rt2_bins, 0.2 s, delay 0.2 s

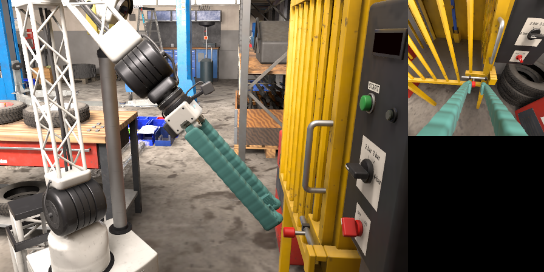R 622 250 923, 47 46 -75, 67 -74 -3, 38. Camera 1057 -296 1304, -74 61 -29, 64 77 0

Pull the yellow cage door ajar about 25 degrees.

0 140 124 163 123 131 128 204
